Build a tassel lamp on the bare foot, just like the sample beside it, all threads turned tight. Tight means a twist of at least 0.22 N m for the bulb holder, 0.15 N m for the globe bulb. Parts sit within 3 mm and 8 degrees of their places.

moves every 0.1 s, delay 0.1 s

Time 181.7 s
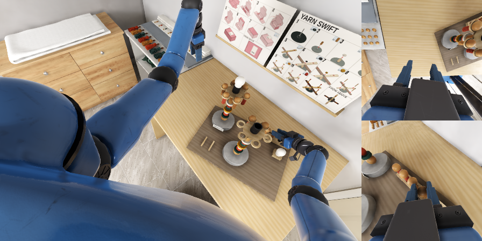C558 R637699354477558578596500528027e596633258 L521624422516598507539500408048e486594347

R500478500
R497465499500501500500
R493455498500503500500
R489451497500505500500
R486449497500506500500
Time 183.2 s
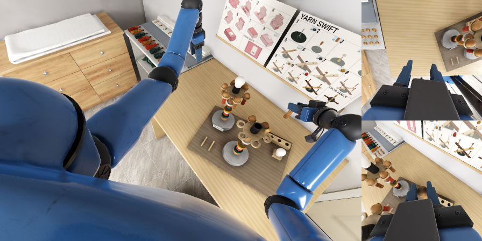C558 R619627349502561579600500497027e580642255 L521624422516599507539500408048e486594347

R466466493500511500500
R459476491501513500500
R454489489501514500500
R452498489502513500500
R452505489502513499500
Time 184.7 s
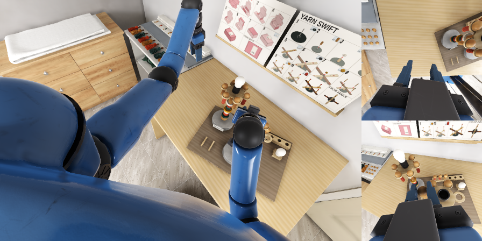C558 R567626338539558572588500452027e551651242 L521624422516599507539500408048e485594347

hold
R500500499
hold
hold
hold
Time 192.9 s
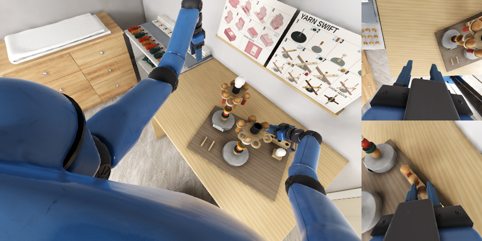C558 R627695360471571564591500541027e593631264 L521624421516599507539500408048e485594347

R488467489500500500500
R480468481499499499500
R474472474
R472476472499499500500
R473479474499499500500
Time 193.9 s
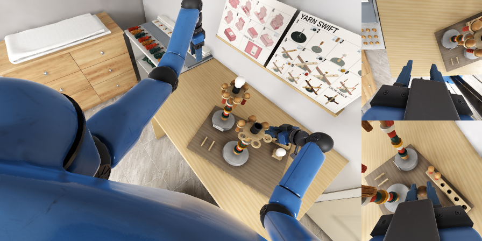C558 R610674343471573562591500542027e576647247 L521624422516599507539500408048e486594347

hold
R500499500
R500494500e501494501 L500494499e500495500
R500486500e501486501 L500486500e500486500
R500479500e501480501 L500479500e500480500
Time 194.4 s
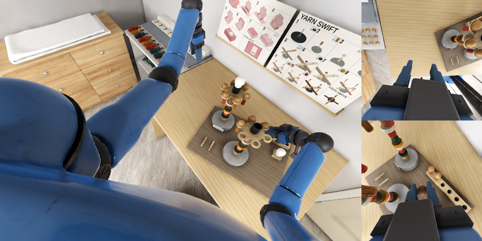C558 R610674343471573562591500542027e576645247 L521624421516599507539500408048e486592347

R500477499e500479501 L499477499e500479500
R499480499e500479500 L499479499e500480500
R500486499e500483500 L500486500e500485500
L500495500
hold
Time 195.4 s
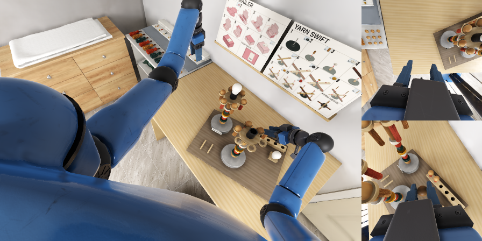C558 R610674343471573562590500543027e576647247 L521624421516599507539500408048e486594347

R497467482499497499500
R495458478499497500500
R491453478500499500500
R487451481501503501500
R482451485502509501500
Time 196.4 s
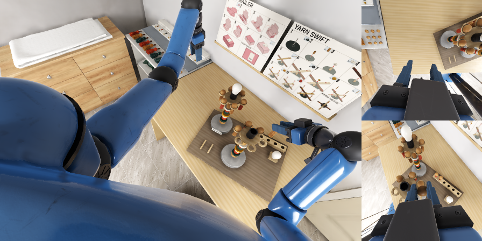C558 R590632322478571567595499532027e570650240 L521624421516599507539500408048e486594347

R461508476499490501500
R468509484499494500500
R480510493500497500500
R491509498
R497506500
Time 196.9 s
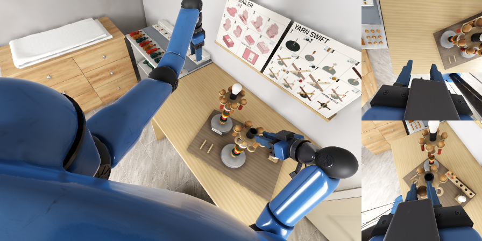C558 R576636315471571564591500541027e561653231 L521624422516598507539500408048e486594347

hold
hold
hold
R500499499
hold
hold
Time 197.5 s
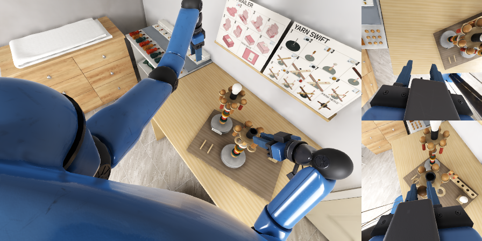C558 R575637315471571564591500541027e561653231 L521624422516599507539500408048e486594347

hold
R500501500
R500503501
R500504500
R500504500
R500504500
R500504500
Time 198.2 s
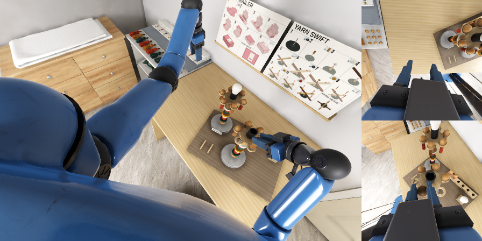C558 R575639315471571564591500541027e560653229 L521624422516599507539500408048e486594347

R500504500
R500504500
R500503499
hold
hold
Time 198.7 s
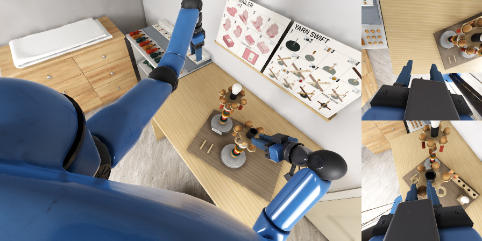C558 R575641315471571564591500541027e559653228 L521624422516599507539500408048e486594347

hold
R500509500
R500518500
R499523500
R500524500
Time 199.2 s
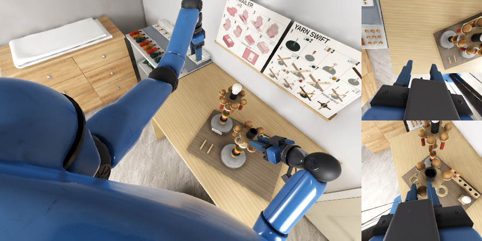C558 R575648315471571564591500541027e556653224 L521624422516599507539500408048e486594347

R500521499
R500514499500500500512
R500507500
hold
hold
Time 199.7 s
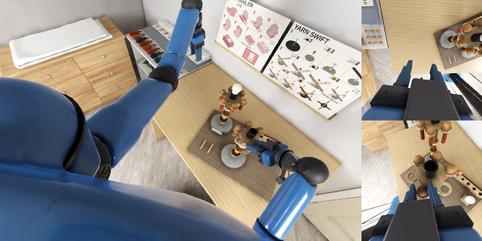C558 R575654315471571564591500541039e554654220 L521624422516599507539500408048e486594347

hold
hold
R500489499
R503480499500500500497
R517484499500498500500
R532494499501496501500
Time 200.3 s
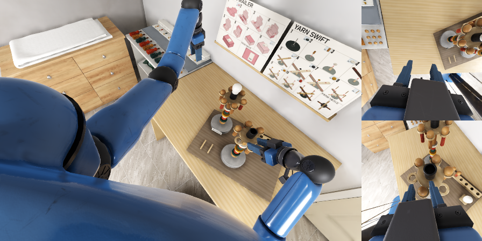C558 R579649315470571564591500542038e557653225 L521624422516598507539500408048e486594347

R544504498501495501500
R549513498500495500500
R550518500500495500500
R548520503501496500500
R543523511502499500500
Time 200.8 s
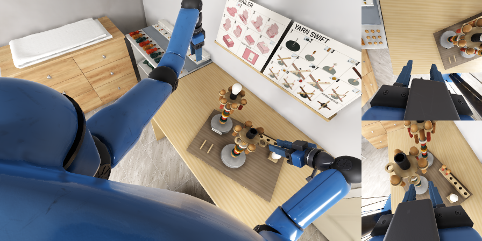C558 R606657315463569562586500551036e570651233 L521624422516599507539500408048e485594347

R537527521502502500500
R528530531503505501500
R518532538503507501500
R509532543503509500500
R503531545503511500500
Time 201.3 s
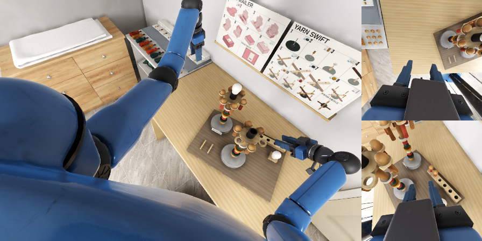C558 R618674334469565570591500541036e577648240 L521624422516599507539500408048e485594347

R500530546504512501500
R500530546504512501500
R500530546504511501500
R500529544503511501500
R500524538503510500500
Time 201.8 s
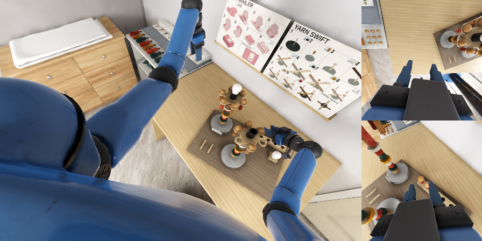C558 R619689356480560578597500524036e579645250 L521624422516599507539500408048e486594347

R499519530502508500500
R499513520502505500500
R498507511501503500500
R499503504
hold
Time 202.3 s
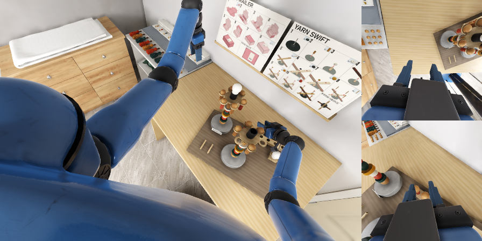C558 R619695366487558581599500516036e580642256 L521624422516598507539500408048e486594347

hold
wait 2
R499508501
R499517501
R500524500
R500527500
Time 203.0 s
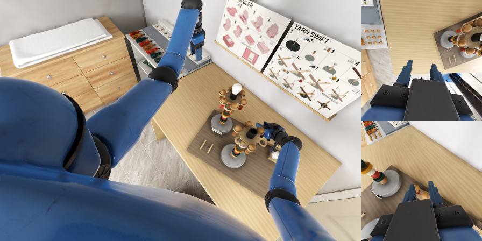C558 R619702366487558581599500516036e582640259 L521624422516598507539500408048e486594347

R500525500
R500518500
R500509499
hold
hold
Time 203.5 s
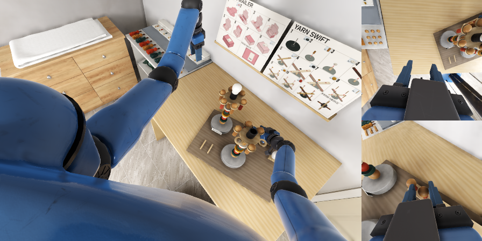C558 R619710366487558581599500516036e585636263 L521624421516599507539500408048e486594347

R500500500500500500464
R500500500
hold
hold
hold
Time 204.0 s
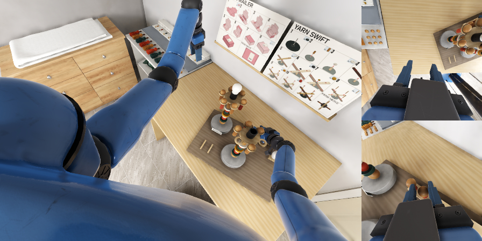C558 R619710366487558581599500516027e585636263 L521624422516599507539500408048e486594347

hold
hold
hold
R500490500
R500479499
R498468495
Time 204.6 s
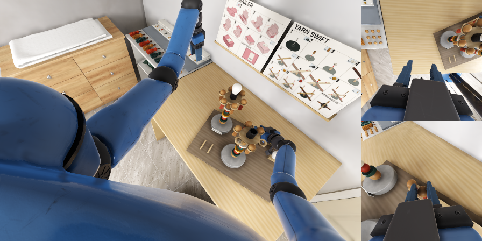C558 R619704366487558581599500516027e583639260 L521624421516599507539500408048e485594347

R497460489501500500500
R495456482
R493456476
R493457474501500501500
R493457474
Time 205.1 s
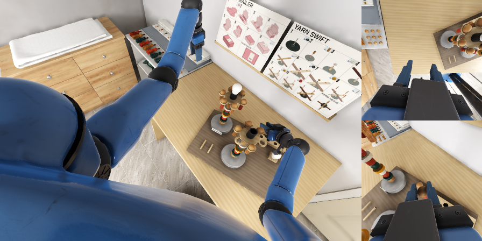C558 R616681354487557581599500515027e574648246 L521624422516598507539500408048e486594347

R493457474501499500500
R492458474
R491458474501498501500
R488458474501498501500
R484459474501497500500
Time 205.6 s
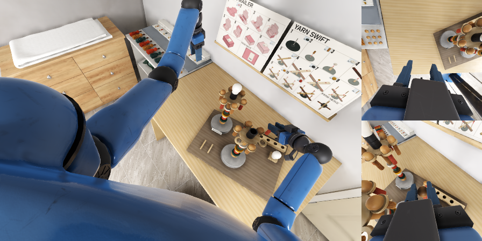C558 R611660341486556582599500517027e568651237 L521624422516599507539500408048e486594347

R480461474500496500500
R477462474499495500500
R474464475499494500500
R473465476500494500500
R473469476500494500500
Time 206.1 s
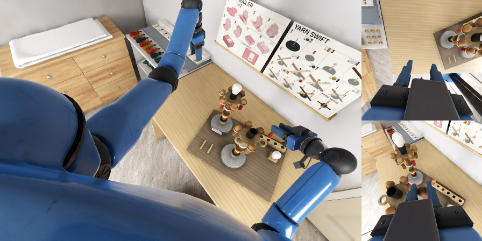C558 R597638326480557580597499525027e565652233 L521624422516599507539500408048e486594347

R474481480
R477495485499497501500
R485504492
R493506498
R498505500
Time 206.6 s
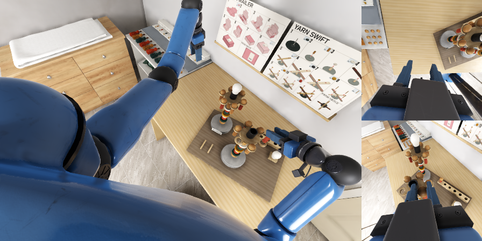C558 R589636321477557578596500529027e561653229 L521624422516598507539500408048e486594347

hold
hold
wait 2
R500500500
R501503500
R501505501
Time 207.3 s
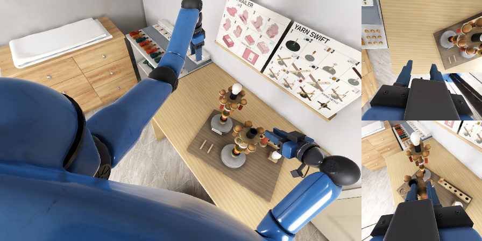C558 R589637321476558578596500529027e561653228 L521624422516598507539500408048e486594347

R501505500
R500505500
R500505500
R499504500
R500502499
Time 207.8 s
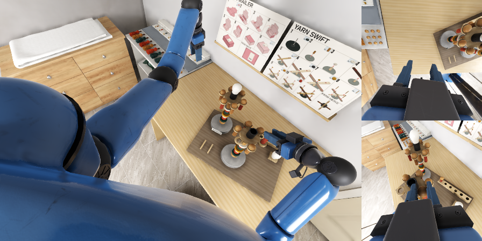C558 R589640321476557578596500529027e560653227 L521624422516598507539500408048e486594347

hold
hold
hold
R500508500
R500517500
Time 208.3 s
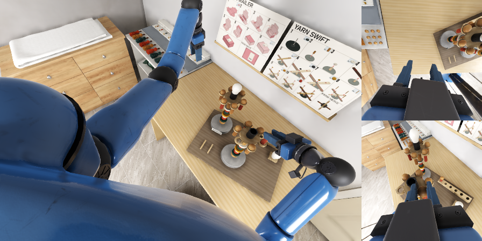C558 R589642321476558578596500529027e559653226 L521624422516599507539500408048e486594347

R500523500
R500525500
R500521499
R499514499500500499512
R500507500
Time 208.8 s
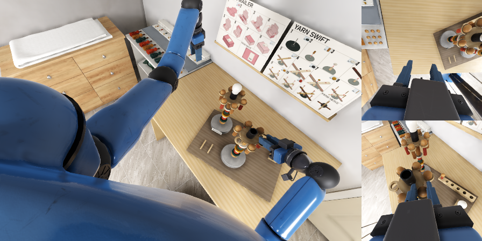C558 R589654321476558578596500529027e555654221 L521624422516599507539500408048e486594347

R500502500
hold
hold
hold
R500490500
R502481501500500500503
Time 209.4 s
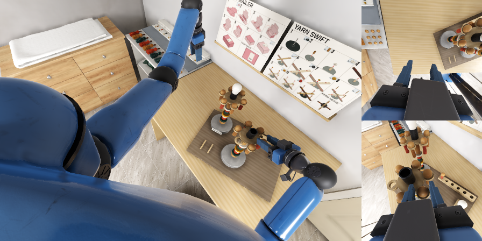C558 R589652321477558578596500529039e555654222 L521624422516599507539500408048e486594347

R514482506
R527489512501500501500
R536501517
R539512521
R534521527
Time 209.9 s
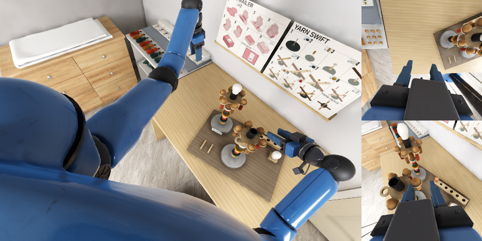C558 R604650328476557579596500529042e566652232 L521624422516598507539500408048e486594347

R524528531501501500500
R511533533500503500500
R502535534500504499500
R499536535500504499500
R498537535500504499500
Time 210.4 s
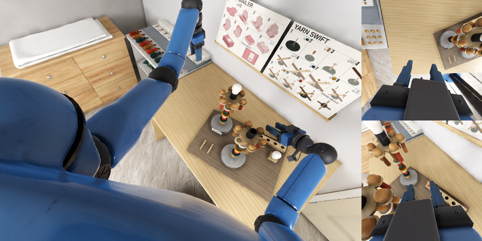C558 R611669348480556580597500525042e572649240 L521624422516598507539500408048e486594347

R498538535500504500500
R499538534499504500500
R499536534499504499500
R498535533500504499500
R498530527500504500500
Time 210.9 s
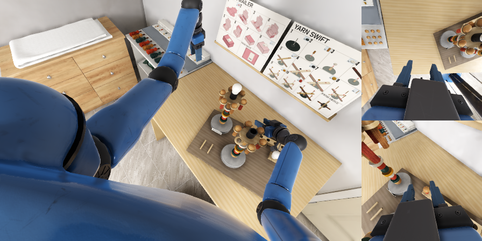C558 R610687365485557581598500519042e575645252 L521624422516599507539500408048e485594347

R498523521
R498515513
R499509507500501499500
hold
hold
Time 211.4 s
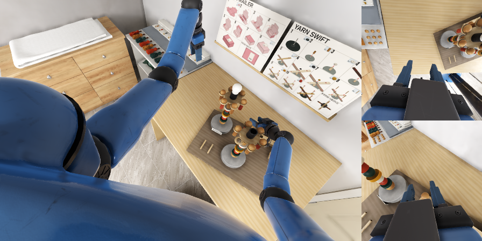C558 R610695372487557581599500516042e577642258 L521624422516599507539500408048e486594347

hold
hold
hold
R500509501
R500518501
R500524500
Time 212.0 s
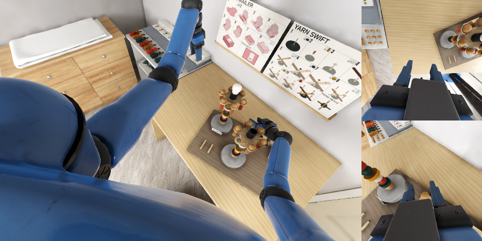C558 R610699373487557581599500516042e578641260 L521624422516598507539500408048e486594347

R499527499
R500524500
R500518500
R500509499
R500503499
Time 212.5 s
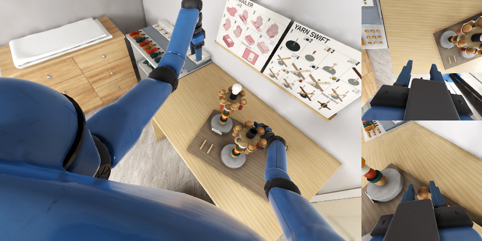C558 R610710372487557581599500516042e581636265 L521624421516599507539500408048e486594347

hold
R500499500500501500460
R500500500500501500460
R500500500500500500460
R500499500
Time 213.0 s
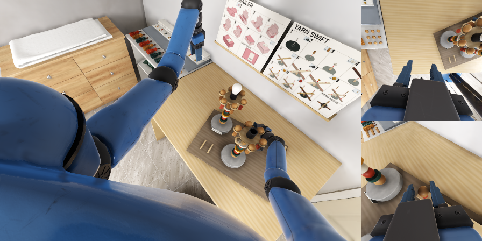C558 R610710372488557581599500515031e581636266 L521624422516599507539500408048e486594347

R500499500500500501470
hold
hold
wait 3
R499490500
R499477500
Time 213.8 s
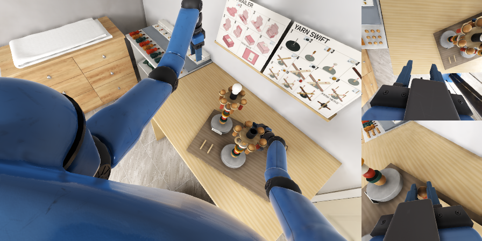C558 R610708372487557581599501515027e581637264 L521624421516599507539500408048e486594347

R500464497
R500454495
R500448492502500500500
R500446491
R501447490502501500500
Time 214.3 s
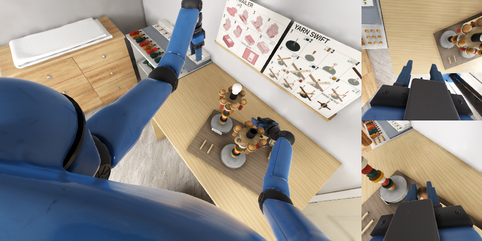C558 R610687370488556582599500515027e575644254 L521624422516599507539500408048e486594347

R502447490503501500500
R501447490
R500446491502500501500
R500447491502500501500
R501447490503501500500
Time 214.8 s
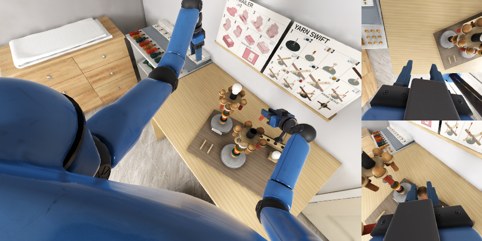C558 R610655364489553584599500513027e574646251 L521624422516599507539500408048e486594347

R501446490
R501447490502500500500
R501447491502500501500
R500447490502501501500
R501446490502501500500
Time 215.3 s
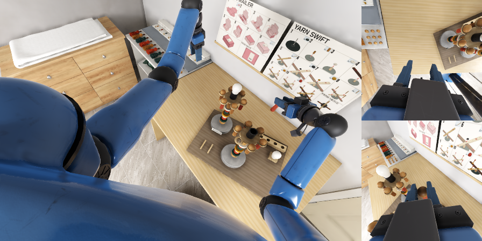C558 R611626358490550586599500511027e578643255 L521624422516599507539500408048e486594347

R501447490502500500500
R500447490502500500500
R500447490502501500500
R501447490502501501500
R501447490502500501500
